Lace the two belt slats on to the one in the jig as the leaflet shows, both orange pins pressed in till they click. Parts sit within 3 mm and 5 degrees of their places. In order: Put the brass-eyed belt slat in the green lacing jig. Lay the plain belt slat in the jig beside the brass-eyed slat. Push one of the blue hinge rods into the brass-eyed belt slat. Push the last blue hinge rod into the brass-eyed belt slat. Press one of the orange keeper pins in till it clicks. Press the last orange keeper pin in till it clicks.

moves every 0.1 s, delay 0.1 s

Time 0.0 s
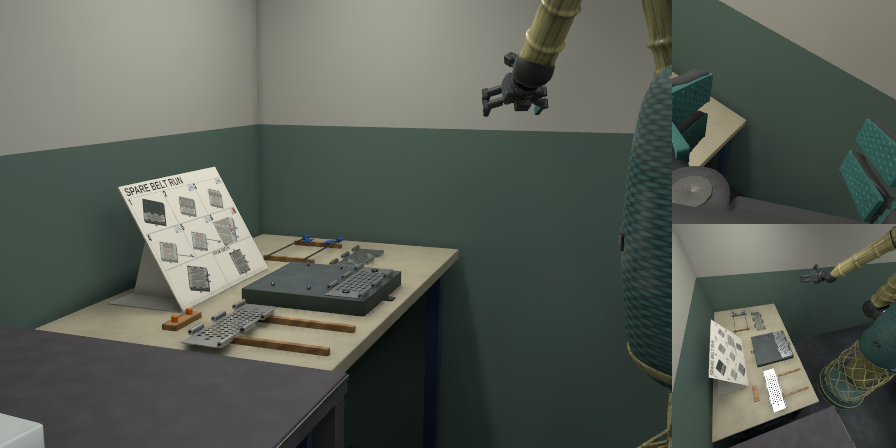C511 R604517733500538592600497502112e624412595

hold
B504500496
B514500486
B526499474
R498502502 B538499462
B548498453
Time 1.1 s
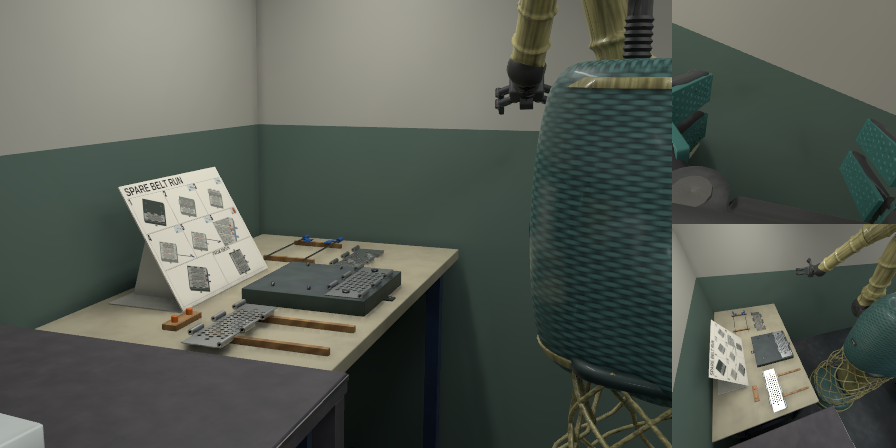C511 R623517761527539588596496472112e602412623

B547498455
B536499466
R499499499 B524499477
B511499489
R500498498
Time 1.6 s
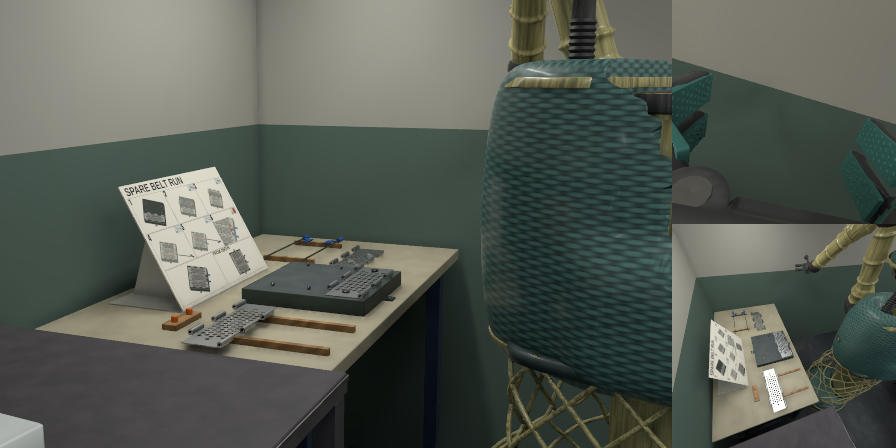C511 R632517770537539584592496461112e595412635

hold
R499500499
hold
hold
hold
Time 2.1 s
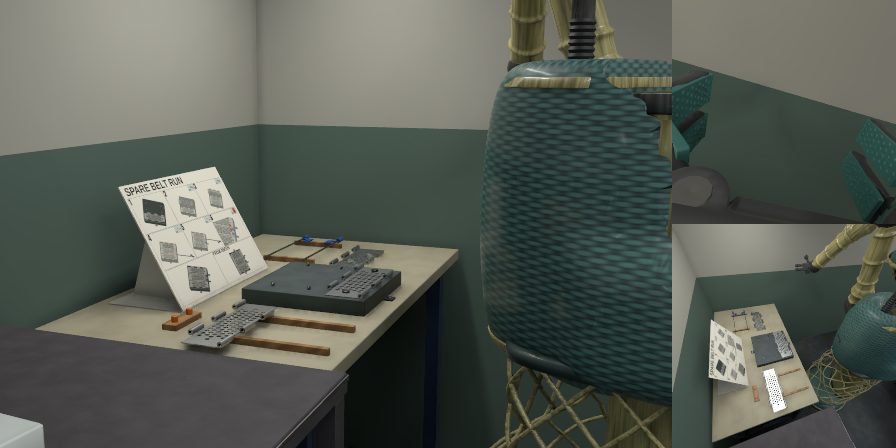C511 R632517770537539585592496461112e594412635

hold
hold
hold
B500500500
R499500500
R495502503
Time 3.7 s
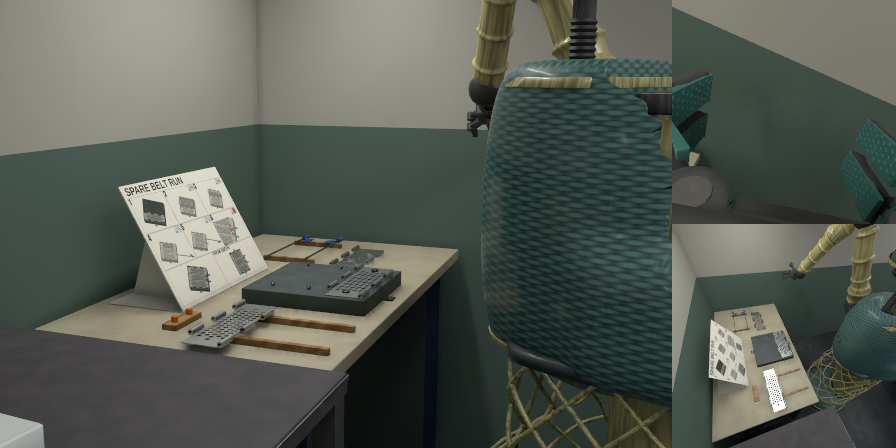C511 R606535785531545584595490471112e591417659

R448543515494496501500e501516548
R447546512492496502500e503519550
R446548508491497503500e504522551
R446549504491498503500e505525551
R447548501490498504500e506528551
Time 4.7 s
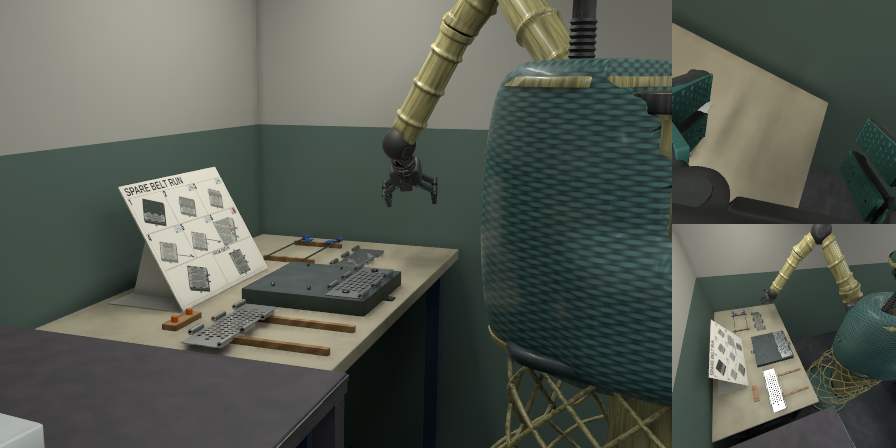C511 R549585792522573565597490479112e592445713

R463533490485503506500e515537540
R467529490485503506500e516538537
R471525491485503506500e518537533
R475520493486504507500e519536530
R479516494486504507500e519534527
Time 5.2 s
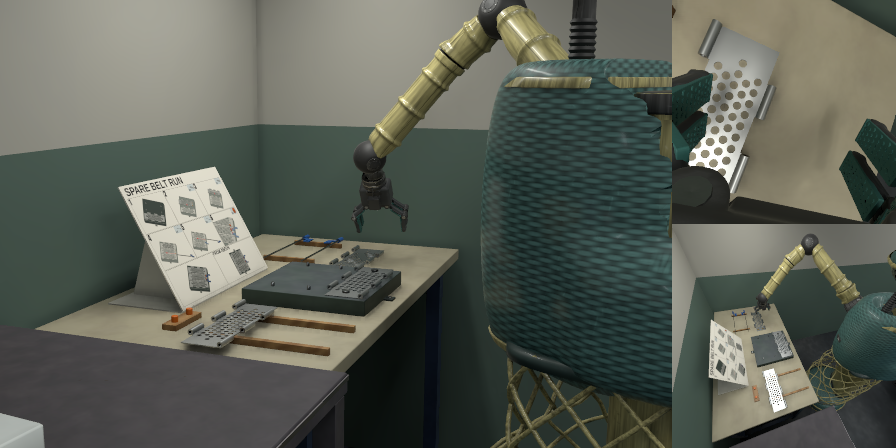C511 R530603787517590541596493475112e599466733

R482513496486503506500e519532524
R485510498487503506500e519530521
R488507500489504506500e518528518
R491505501490503506500e517525515
R493503501490502506500e516522513
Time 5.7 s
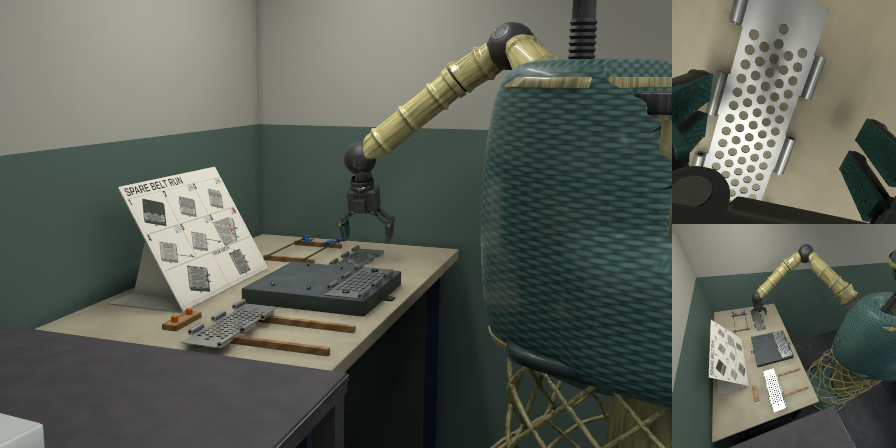C511 R520610785509598516595497468112e608483745

R495502501492502505500e514519511
R496501502494502504500e511515508
R497501502495502503500e508512506
R498499501496501502500
R499500501498501501500
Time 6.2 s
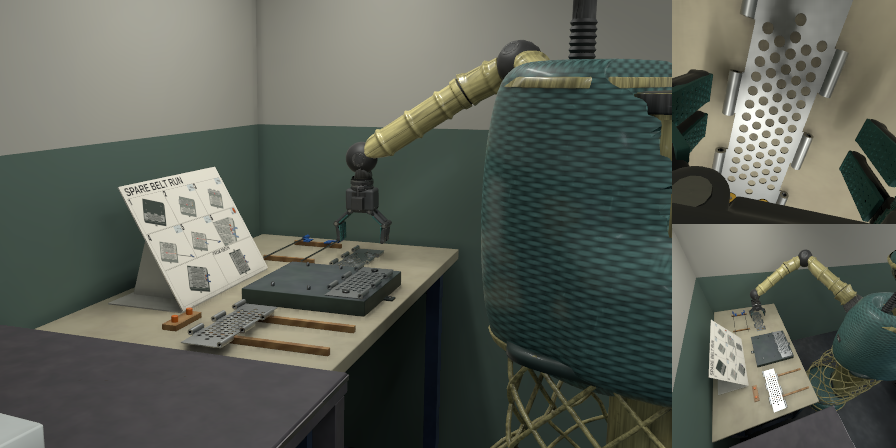C511 R517611786501600502594499465112e615492750

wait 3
R500499499
R500499499
hold
hold
R500499499
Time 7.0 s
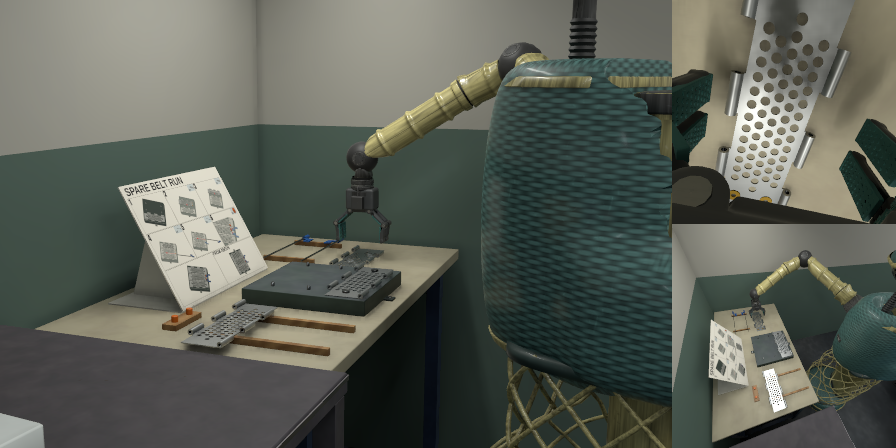C511 R517611787500600500593500464112e615493751

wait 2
R495510495500499501500
R491520491
R493524493
R497522497
R501513499
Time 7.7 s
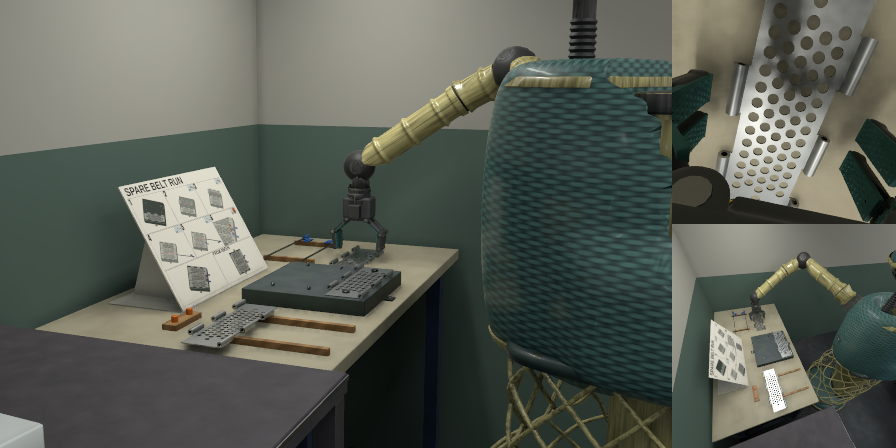C511 R515618784500600500594500465112e611496751

R501503500500500501500
R500499499
hold
R500500499500500500481
R500500500e502505502
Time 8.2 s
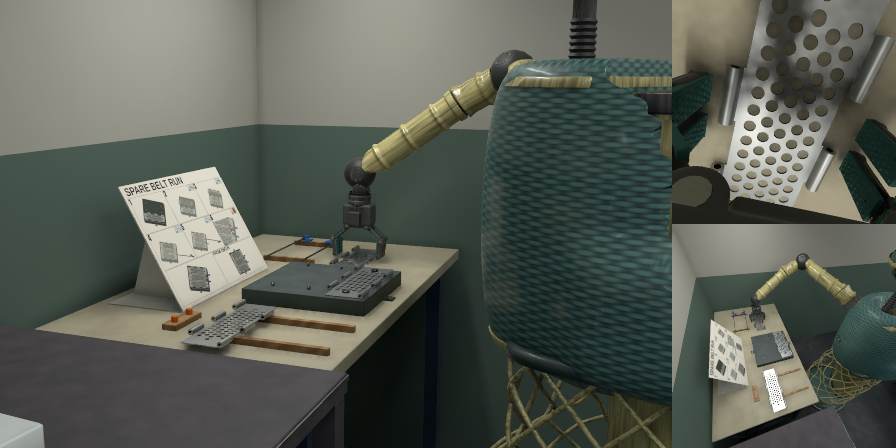C511 R515622784499600500594501465112e611498752

Re502503501
hold
hold
hold
R500500499500500500490
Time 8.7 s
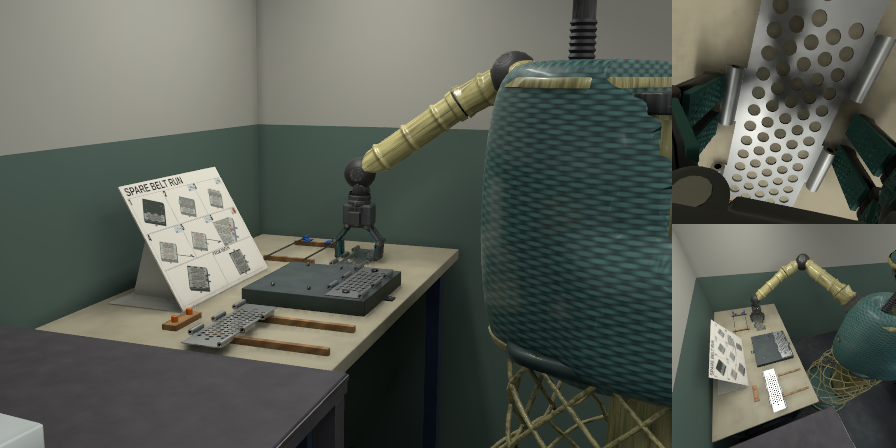C511 R515622784499600500594501465099e611498752

R500498499
R499491498
R498483496500501500500
R498479493500505500500
R498478491500510500500
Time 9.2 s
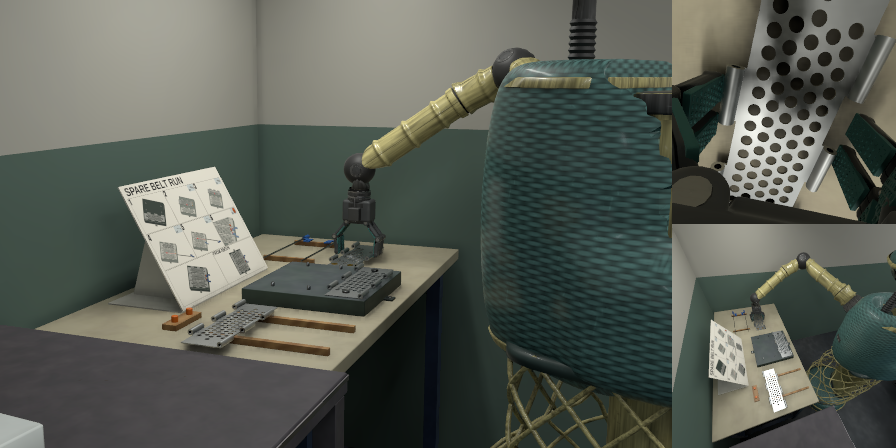C511 R514617783499600500593501463099e612496751

R497482488499514499500
R496485486499517499500e498487495
R496488484500518500500
R496489483500518500500
R496491482500518500500
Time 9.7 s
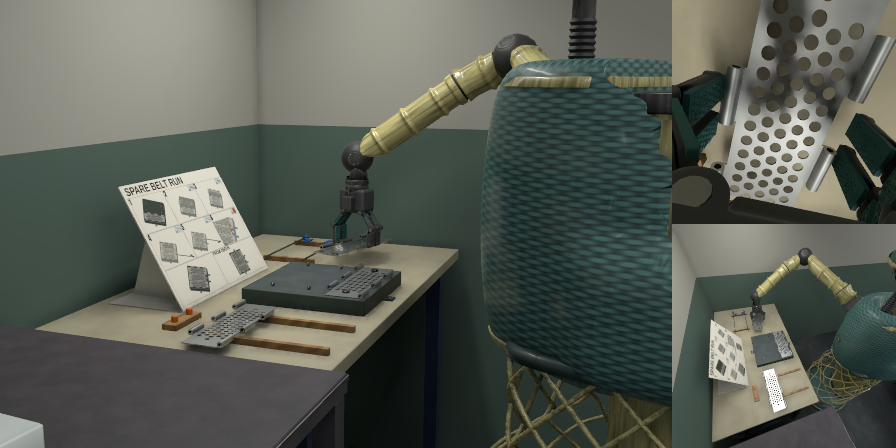C511 R513610776499600500578501437099e611488748

R495492482500518500500
R495493481499517499500
R496494481499517499500e492489493
R496495481500518500500e493489493
R496496481500518500500
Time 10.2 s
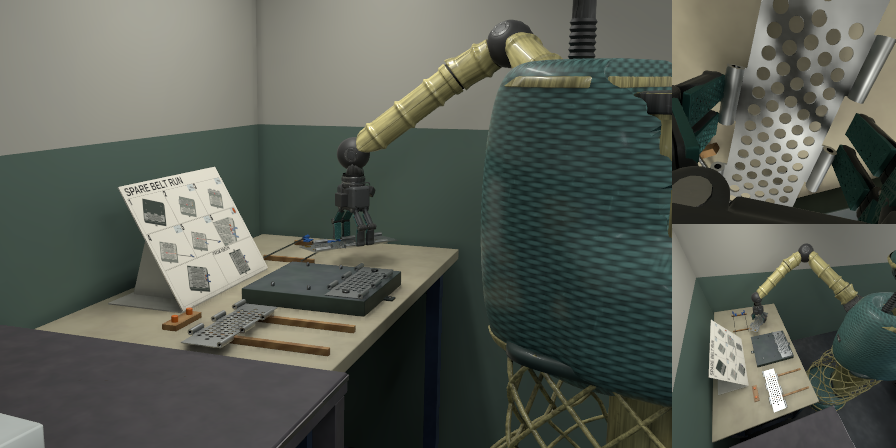C511 R510607766500600500551500414099e606480744

R496497481500518500500
R495497481500517500500
R495498480500517500500
R496498481500518500500
R496497481500518500500e489489489
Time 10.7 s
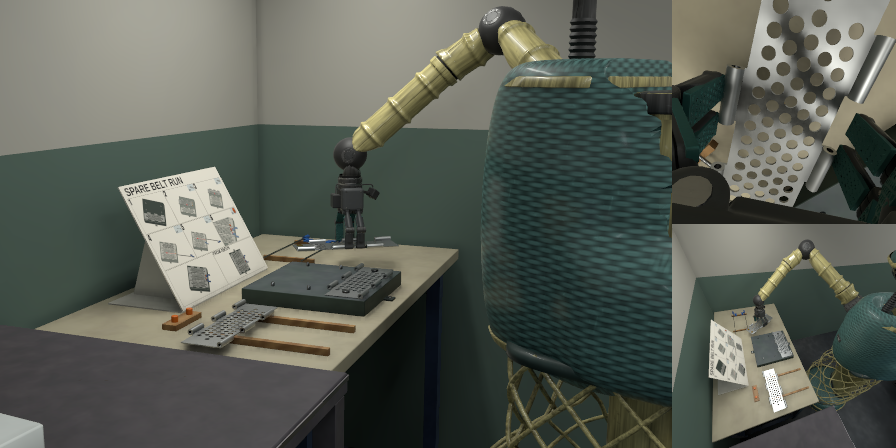C511 R508606756500600500518500402099e600472738

R495498481499518500500
R496499481499517500500
R496498481500517500500
R495497481500518500500
R495497481500518499500
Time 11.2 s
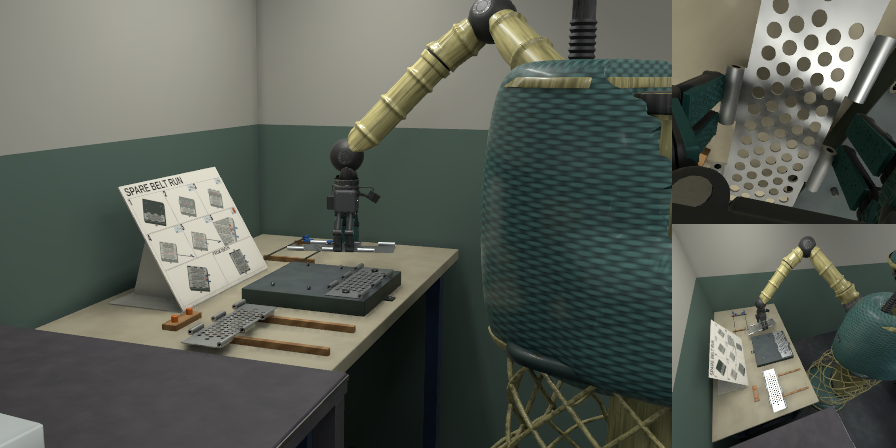C511 R505606745499600499483499402099e592466731

R496498480500517499500e485489485
R496498481500518500500e486489485
R496498482500518500500e485489483
R496498481500517500500e485490483
R495498481500517500500e485490482
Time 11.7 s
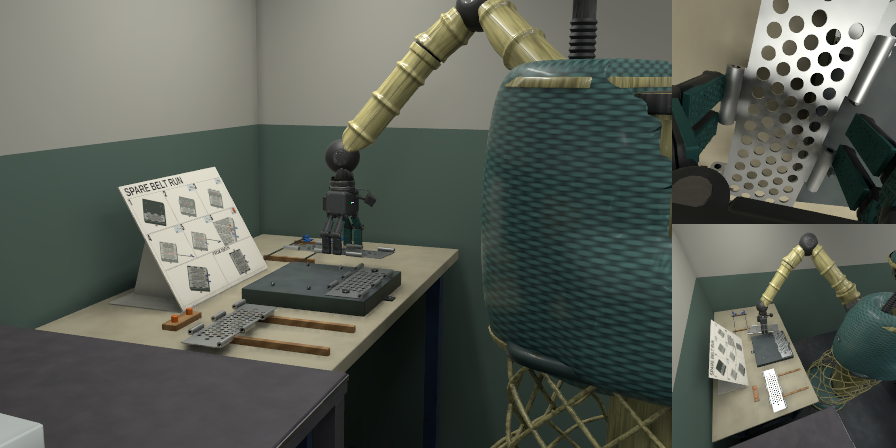C511 R502606735500600499450499414099e583459722

R495498481500518500500e484490481
R496498481500518500500e484490480
R496498481500518500500e485490480
R495498481500518500500e485491480
R496498481500517500500e485492479
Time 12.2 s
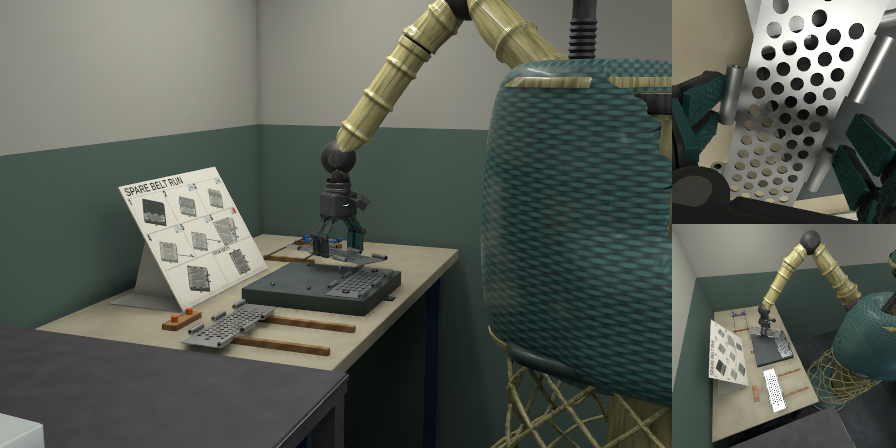C511 R500605725500600499422499437099e574454711

R496498481501517500500e485492479
R496498481501518500500e485493478
R495498481500518500500
R496498481500518500500
R496498481500518500500
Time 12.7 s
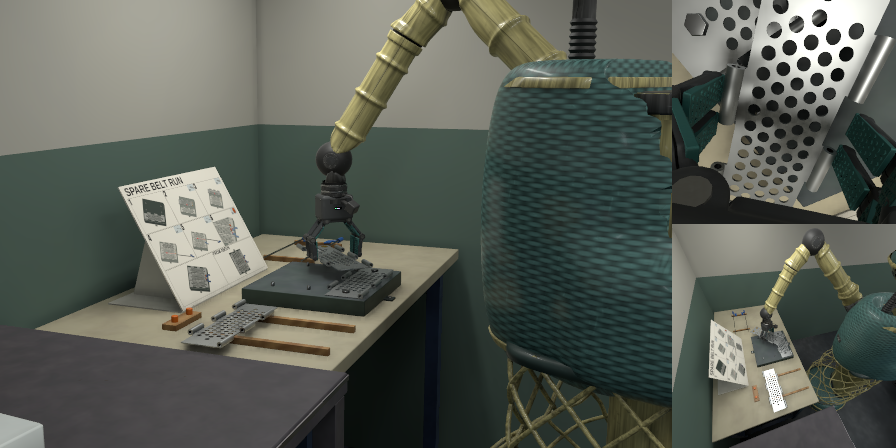C511 R497605714500600499405500468099e566450699

R496499481500517500500
R496499482500517500500
R496499482500518500500
R495499481500518500500
R495499481500518500500
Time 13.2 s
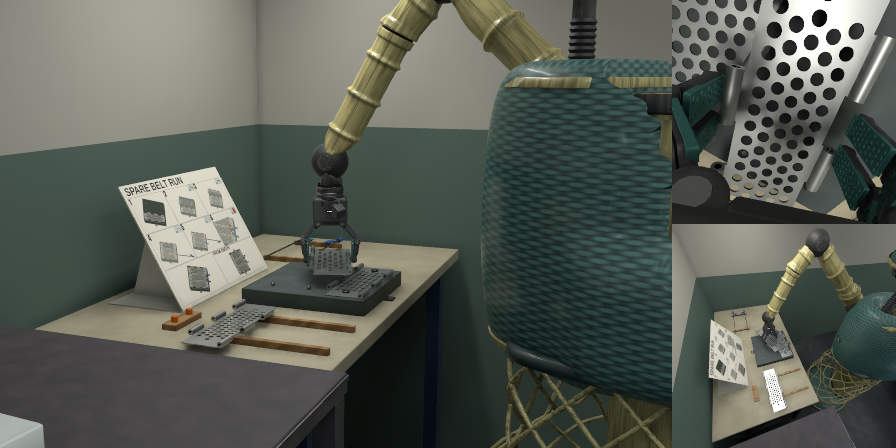C511 R495606704500600499400500503099e558447686

R496499481500518499500
R496500482500517500500
R496502484501513500500e490500483
R497503486500509500500e492501487
R498502492500504500500e495501493
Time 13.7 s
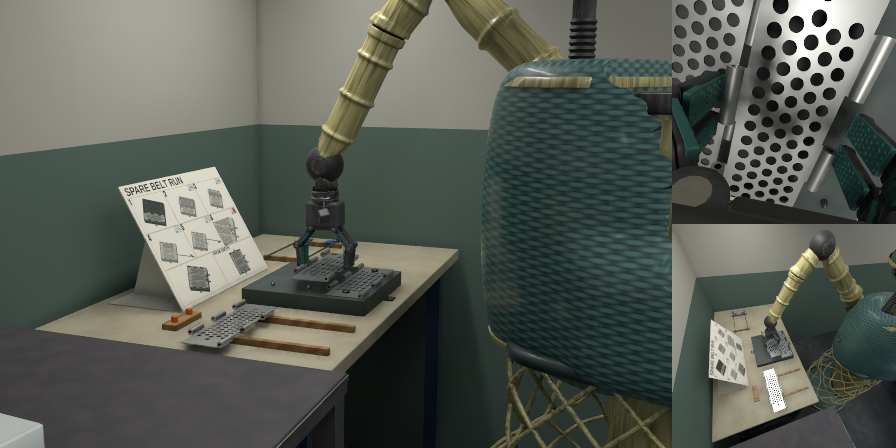C511 R492607694501600500405501533099e551446674

hold
R500498499500500500500
hold
R500499500
R500501500
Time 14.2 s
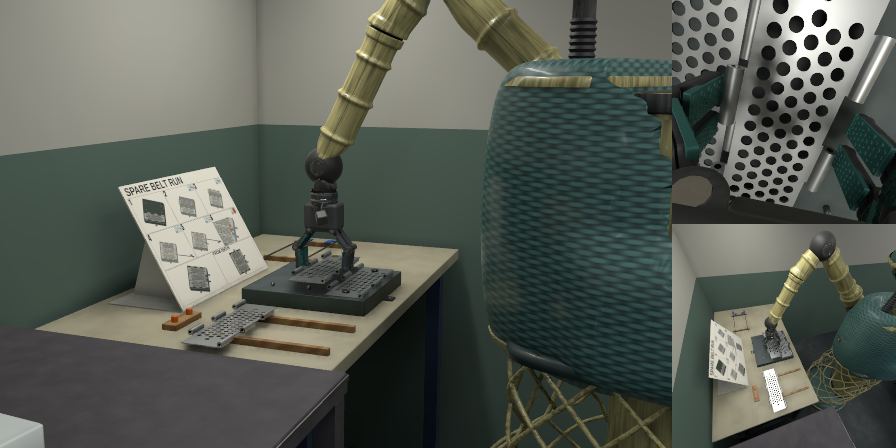C511 R492607693500600499406501535099e550446672

R500503499
R499504499500501500500
R499504499
R500504500
R500504500
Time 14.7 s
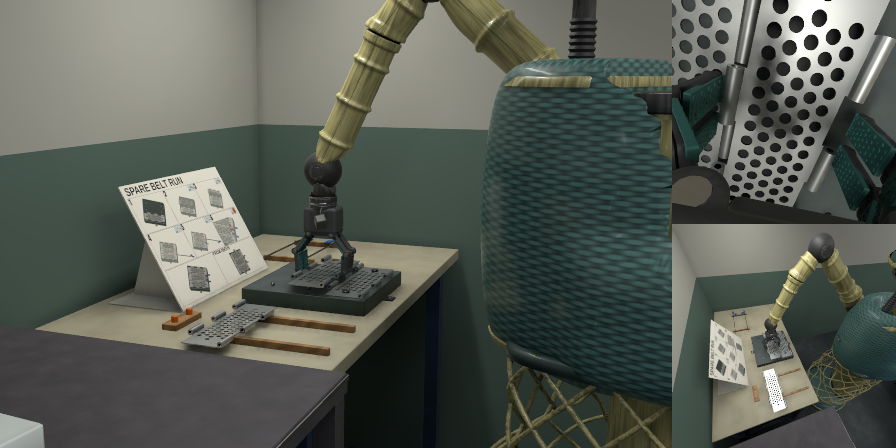C511 R491610692501600499407501536099e548447672

R500505500
R500505499
R500505499
R500505500
hold
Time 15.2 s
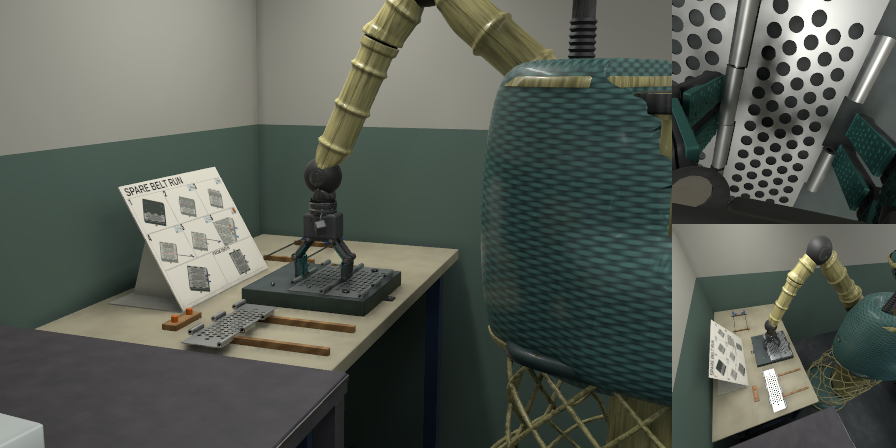C511 R491613692500600499406501535099e546450673

R500499500500500500500
hold
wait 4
R500500500500501500513
hold
hold
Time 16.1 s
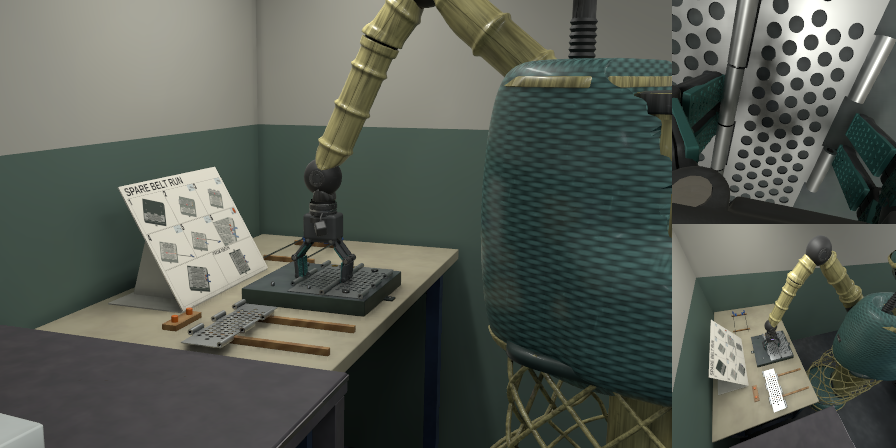C511 R491613693500600499407501536109e546450673

hold
R501499499
hold
hold
hold
hold
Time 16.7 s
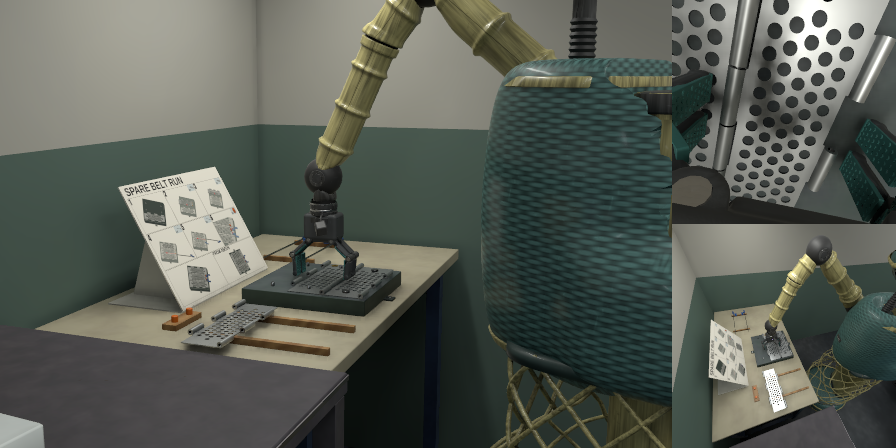C511 R492613692500600499407501536112e546450673

hold
Re502501505
Re505501512
Re507502516
Re507502517
Re507503517
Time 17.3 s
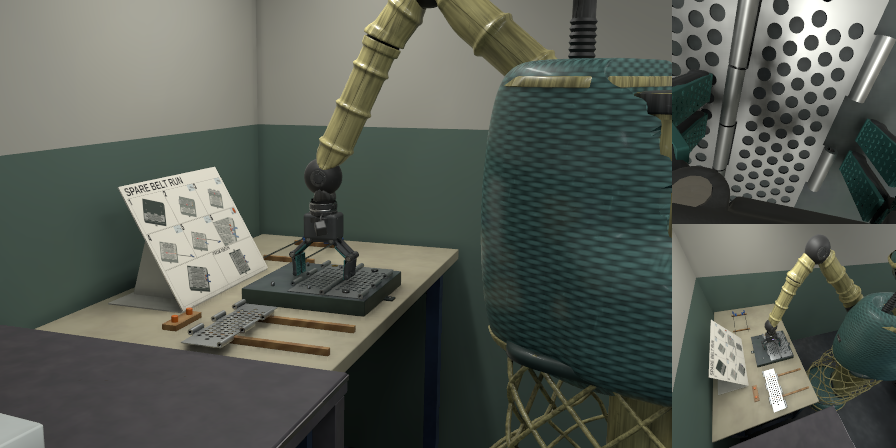C511 R492613692500600499407501536112e549450679

Re507503517
Re508504518
Re508504518
R500500500e508505518
Re509505519
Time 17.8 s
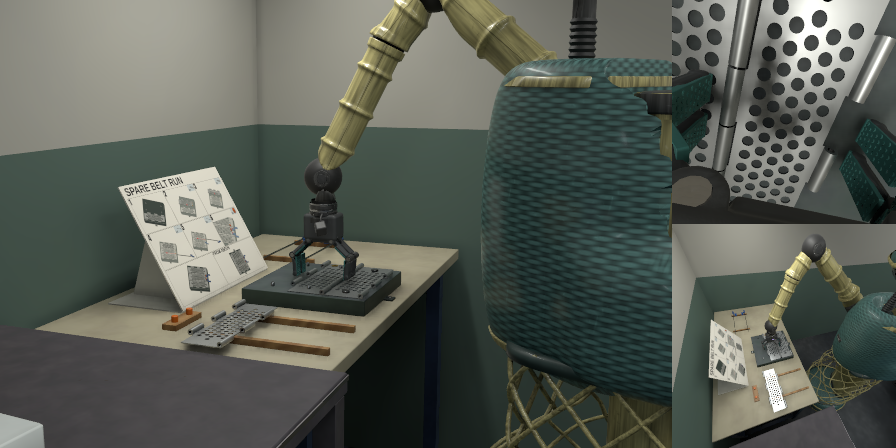C511 R492613693500600499407501536112e553452689

Re509506519
R500501499e509506519
Re509507520
Re510508521
Re510509521
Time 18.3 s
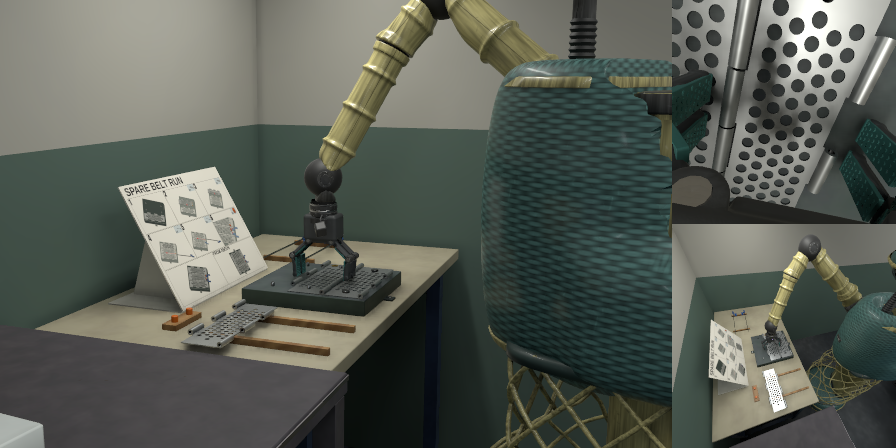C511 R491613692500600499407501536112e557455697

Re511510522
Re511511522
Re511512523
Re512513523
Re512515523
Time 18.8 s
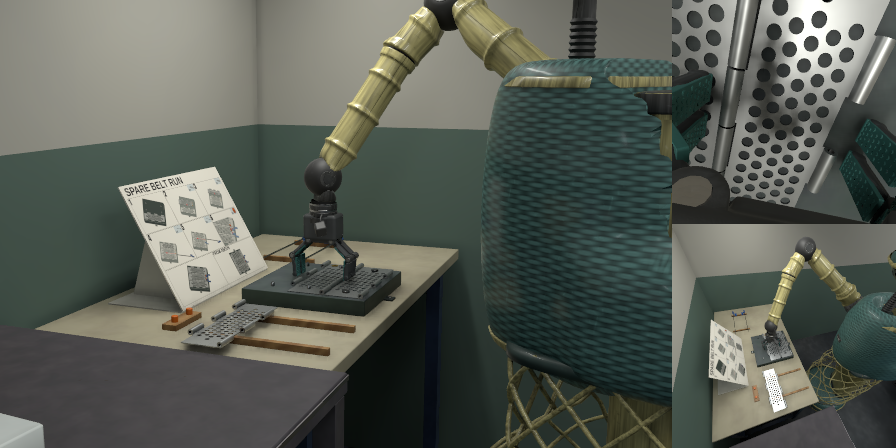C511 R491613692500600499407501536112e564460709

R500500499500499500500e512516523
Re512517523
Re513519524
Re513521524
Re513522523
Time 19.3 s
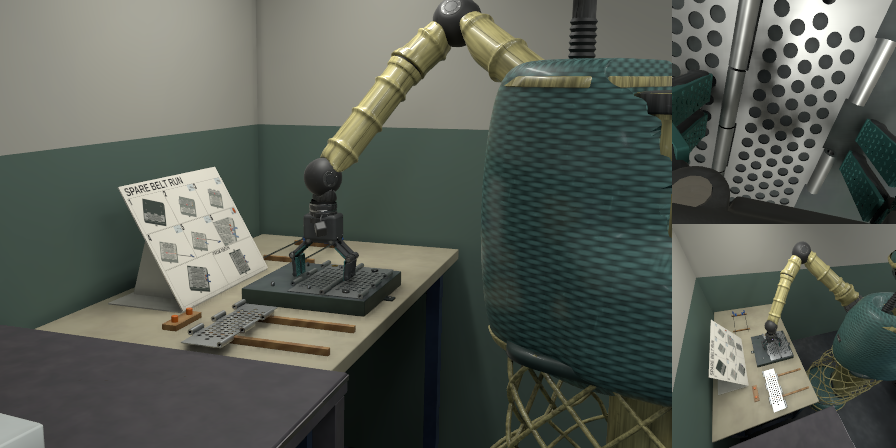C511 R492613692501600500406501535112e570469722

Re512523522
R500500499e512525522
R499500499e512526521
Re511527519
Re512528519
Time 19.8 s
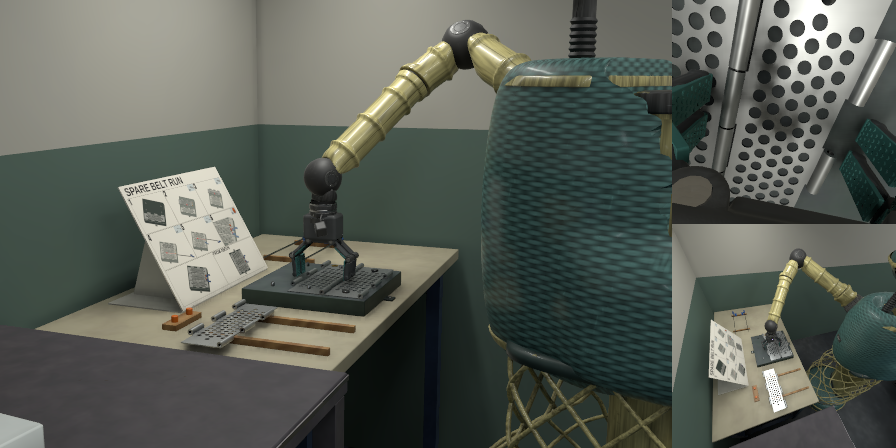C511 R491613692501600500407501535112e578482734

R500500499e512528518
Re511528516
Re510529515
Re511530515
Re509531513
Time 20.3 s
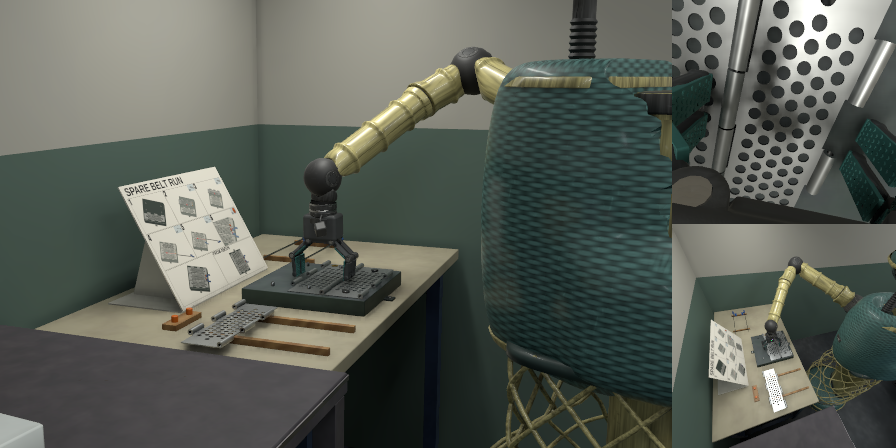C511 R491613692501600500407501536112e584498744

R500501499e509531512
Re508531510
Re508532509
Re509532509
Re507531507
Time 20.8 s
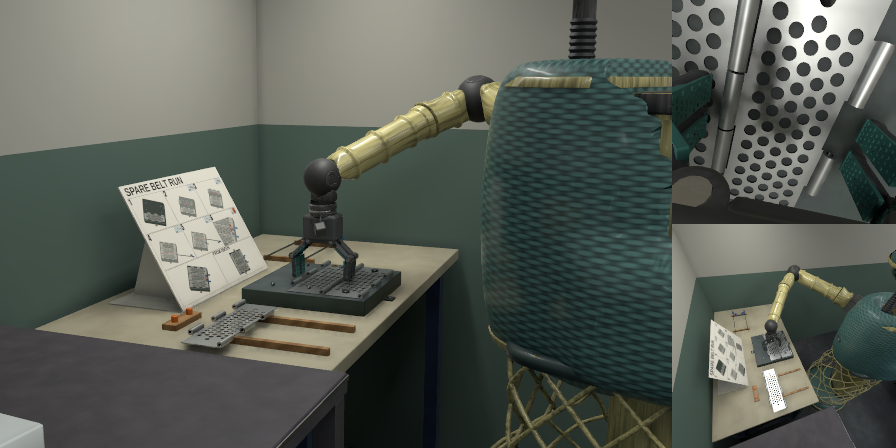C511 R492613692501600499407501536112e589515750

Re507531506
Re507532505
Re505531503
R499500499
hold
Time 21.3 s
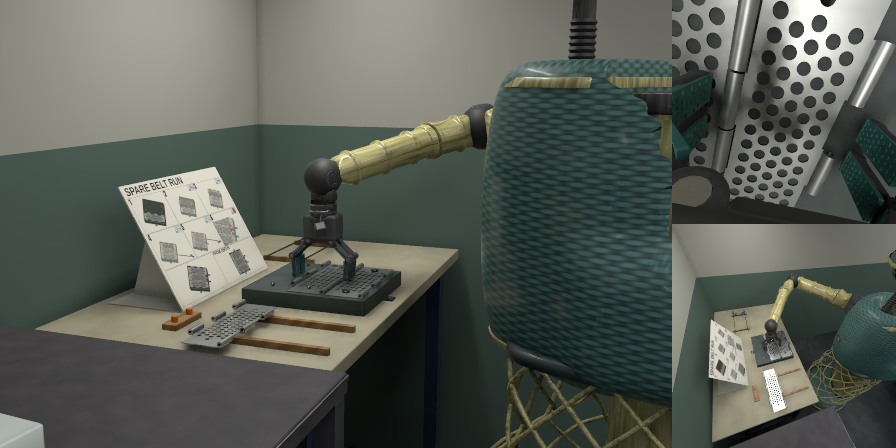C511 R492613692501600499407501536112e593532753

hold
R500488498501500502500
R498476496502500504500
R494469490504500508500
R490469484506500513500
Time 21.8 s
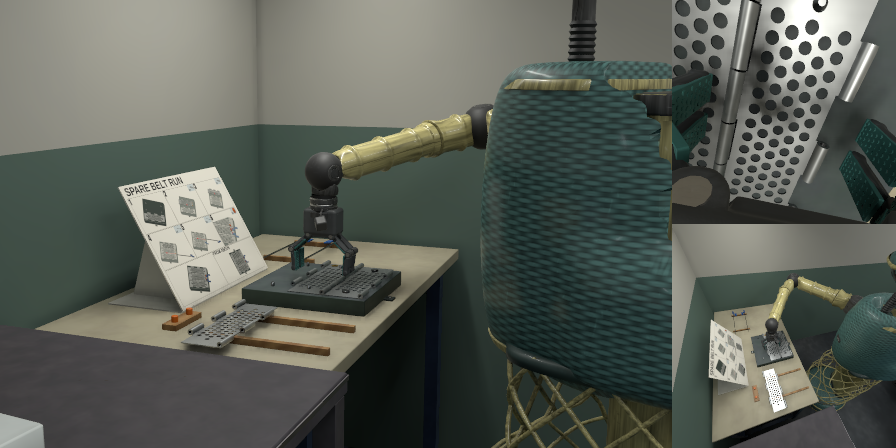C511 R491606691496600502407496536112e594527753

R488470483507500515500
R488472483507500516500
R488473483507500516500
R488473483507500516500e497560504
R488474483507500516500e495566504
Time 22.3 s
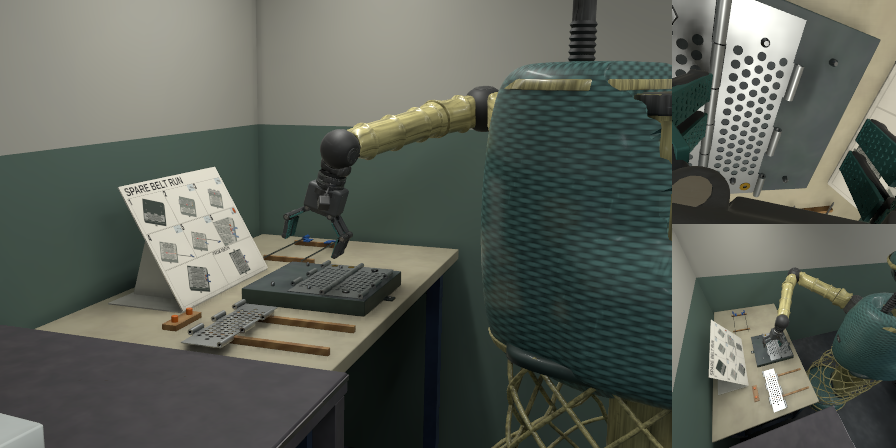C511 R485592683470594514412467534112e593519752

R487475485507500518500
R491481488506500513500
R494486490504500508500
R497493494502500504500
R499498499501500502500
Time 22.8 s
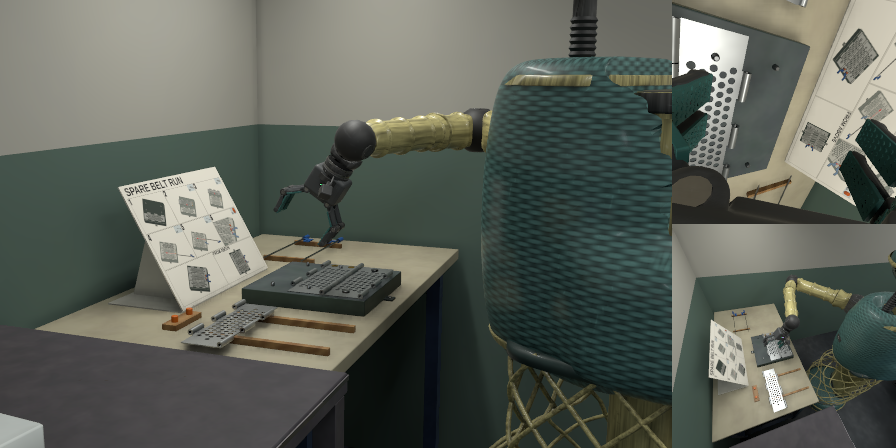C511 R480580675449583524422444529112e589533752

R500501501
hold
hold
hold
hold
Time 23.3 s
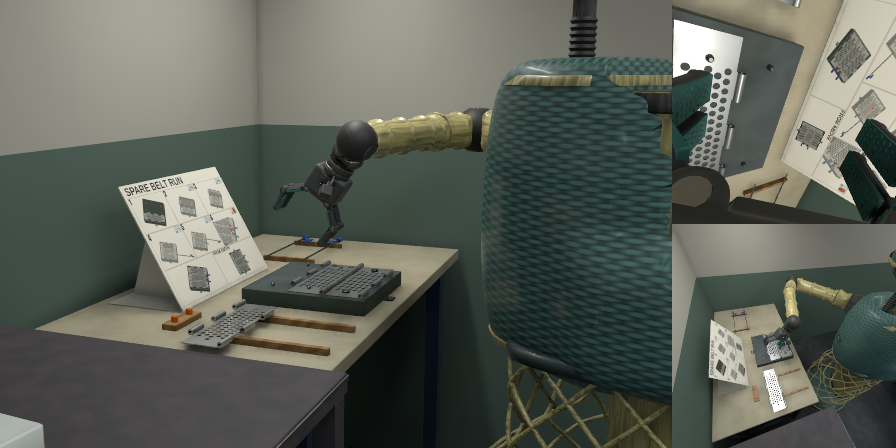C511 R479579675448582524423442528112e589533752

R500500500
R500500500
hold
hold
hold
R498502498500500499500
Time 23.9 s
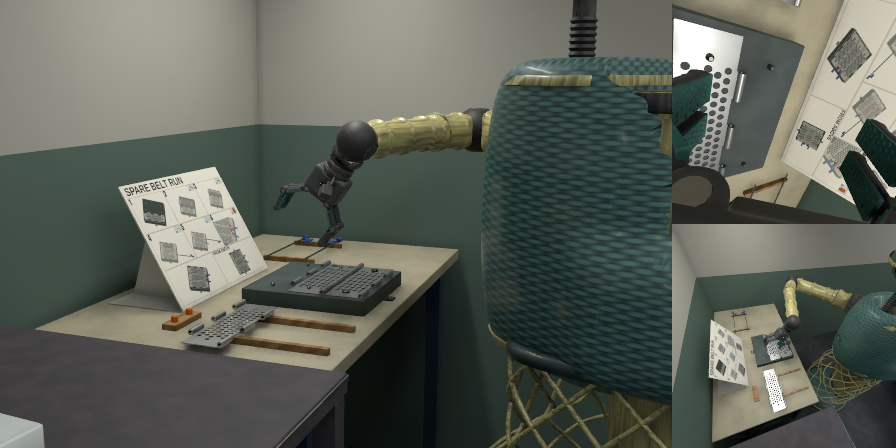C511 R479580676448582524423442528112e589533752

R496504495499499498500
R494506491498499497500
R492508487498498495500e485495494
R490511484498498494500e479491491
R488512481497498493500e477491490
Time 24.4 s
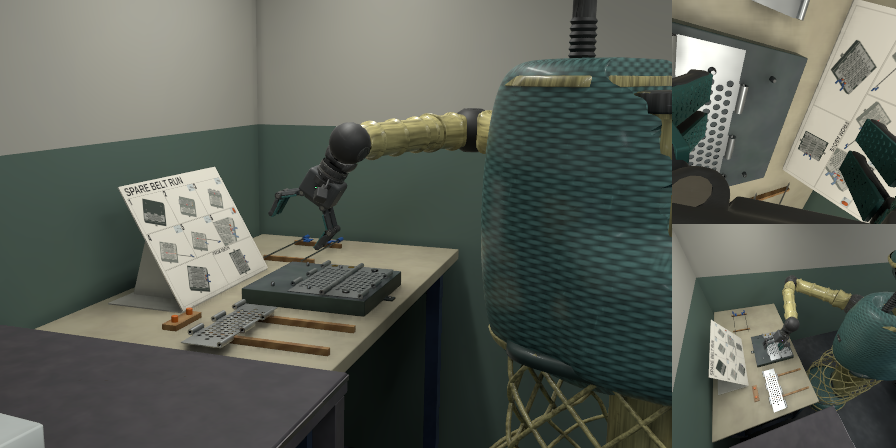C511 R477583672451585521420447528112e585532750

R487514479496498493500e476488488
R487518476496497492500e473488485
R486515475496497491500e470488483
R485515473496498491500e468486480
R485518472496498490500e467484477
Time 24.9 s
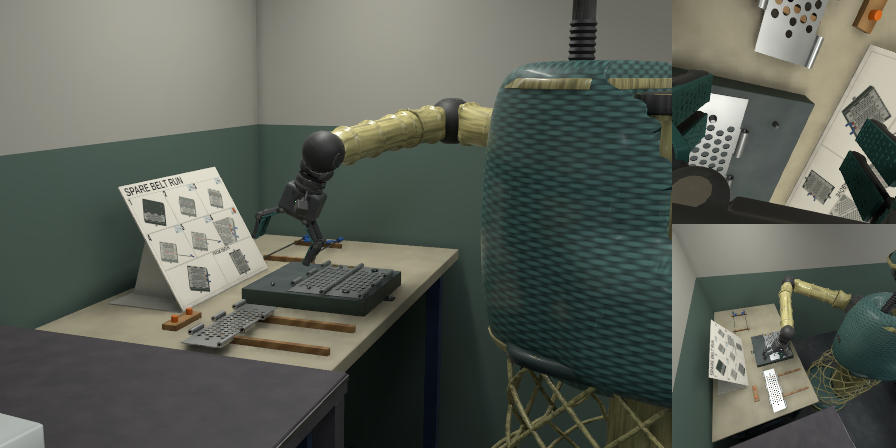C511 R469591660464592513412461527112e570526742

R486518471496499490500e467484475
R485515472496499491500e468483474
R486514472496500491500e469484473
R486514472497500492500e470483471
R486514474497501493500e471483469
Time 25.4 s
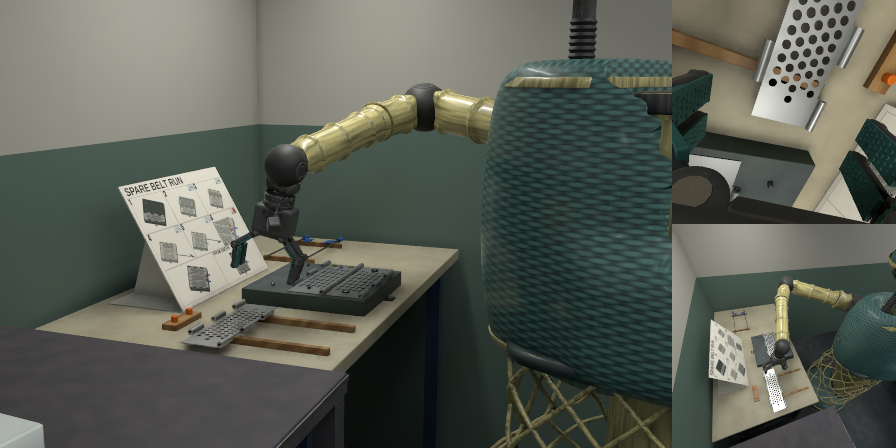C511 R461600644481598506406480528112e551517728

R486512475497502493500e474484470
R487509477498502494500e476487471
R487508479498501495500e479487472
R488508481498502496500e481488473
R489507483498502497500e484491476
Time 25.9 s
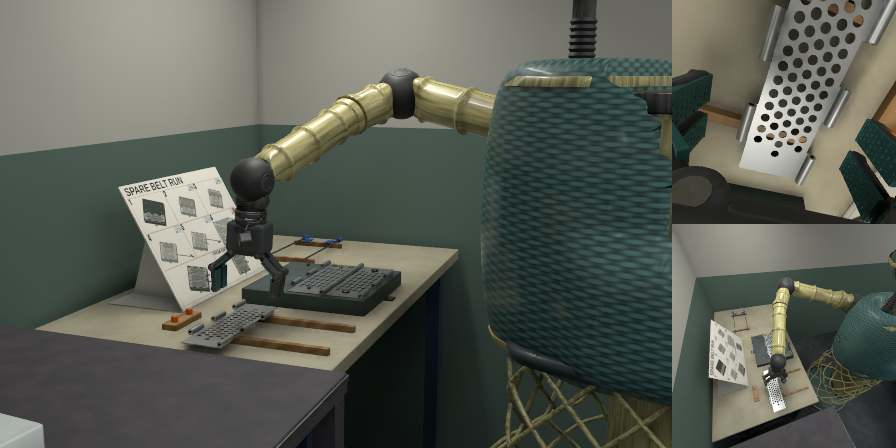C511 R453607631494600501405494531112e536509711

R489505485499502498500e486490477
R491504488499502498500e489492481
R493502490e492493485
R495502493499501499500e494494488
R496501496e496496492
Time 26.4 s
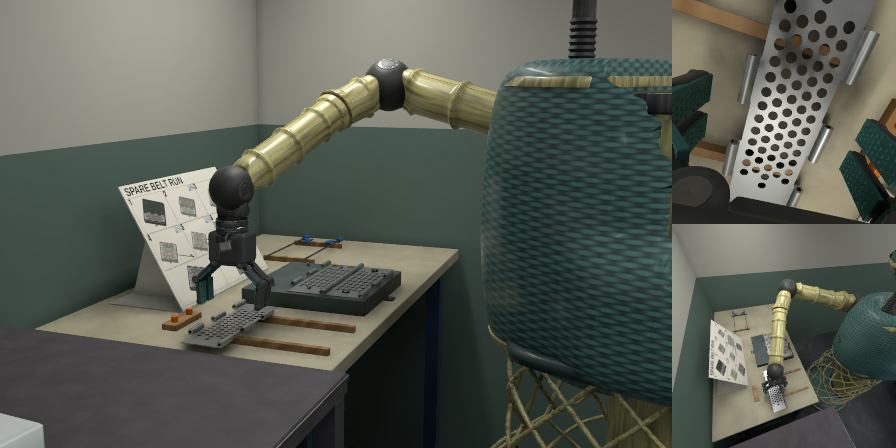C511 R448610623499600499406499534112e529504699

Re498500497
R500500499
hold
hold
R500508500501500500500
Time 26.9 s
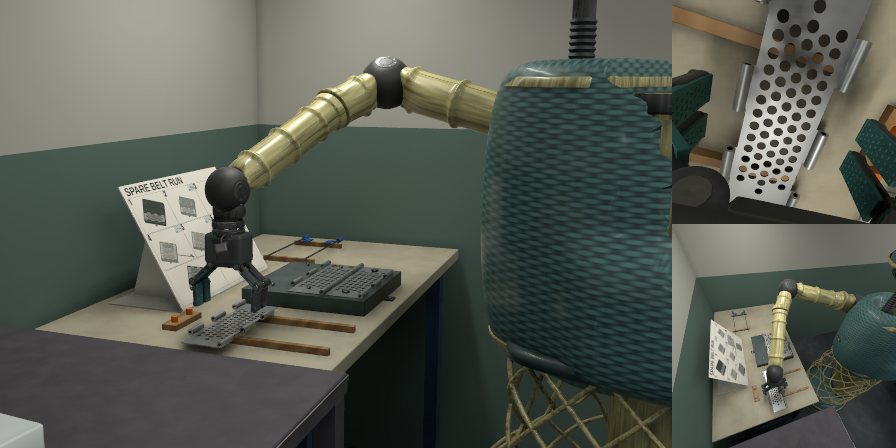C511 R447610622500600499406500535112e528503697

R499517501
R499519501e495512498
R499515501e496511499
R500508500e498505499
R500503499e499502499
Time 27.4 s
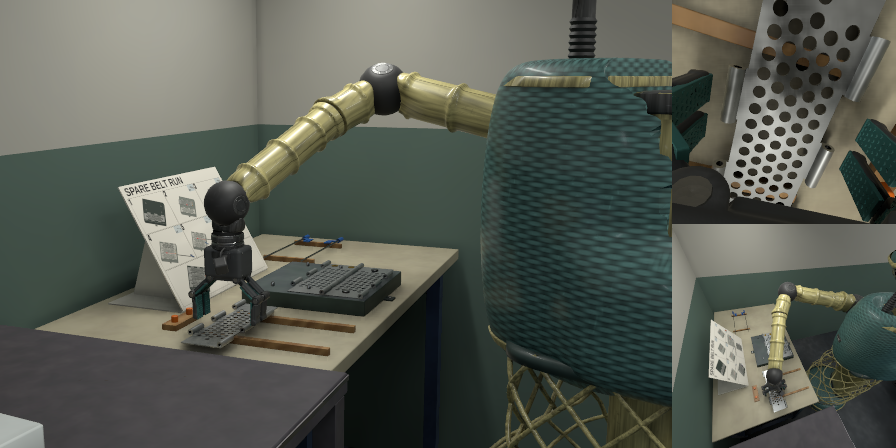C511 R446617622500600500406500535112e526507696

R500500500501500500500e499501499
hold
hold
R501500499500500500481
hold
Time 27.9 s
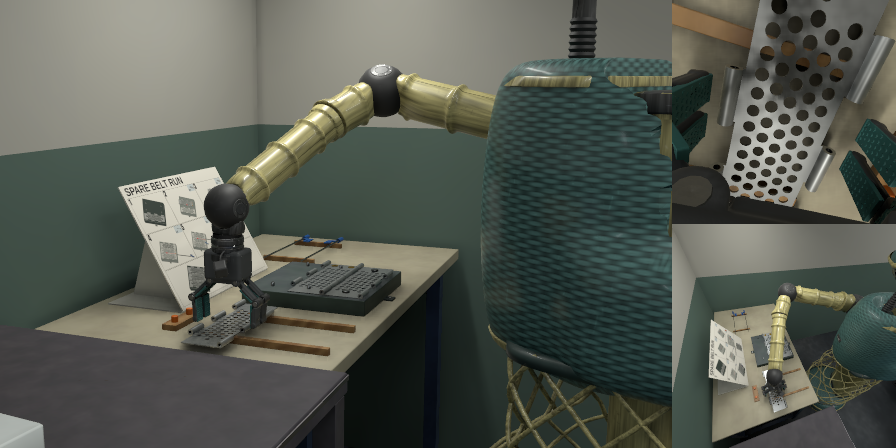C511 R446618622500600500406500535112e525508696

R500500500
hold
hold
hold
R501489502
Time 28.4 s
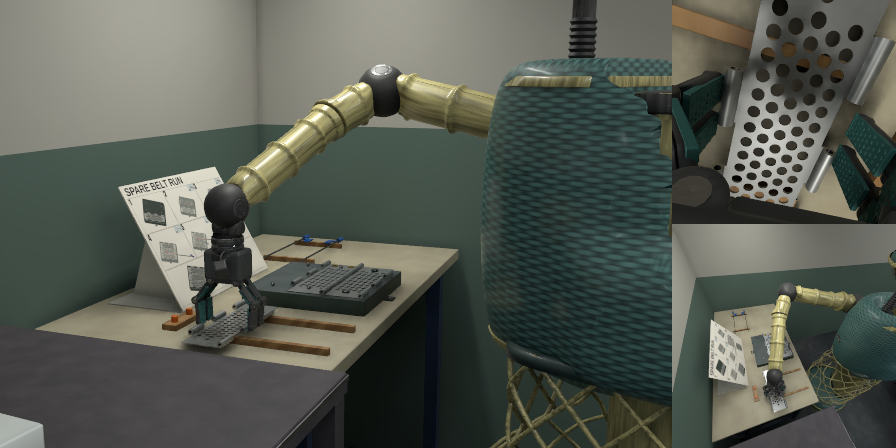C511 R446618622500600500406500535099e525508696

R502478506500500500490
R506469518e516481516
R510467531e523482526
R513475542e527486531
R514485548e529490532
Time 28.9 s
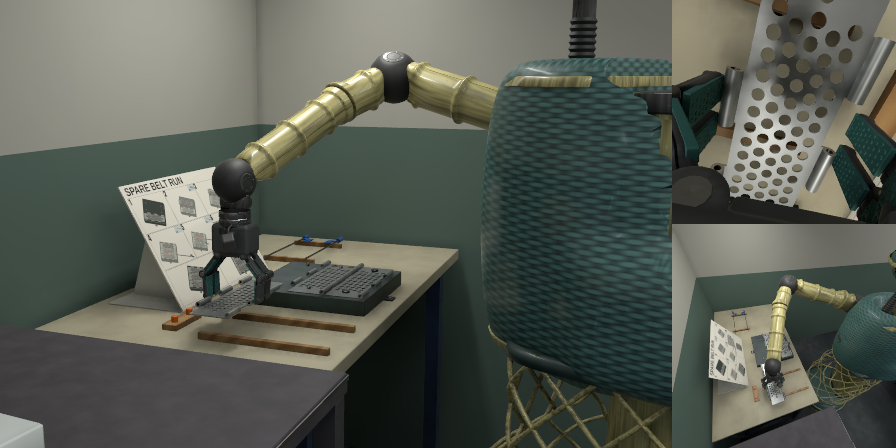C511 R450605632500600500406500535099e532500703

R515493548e529495532
R516496549e529497531
R516498549500501500500e529498529
R515499549e530499528
R515499549e530499526
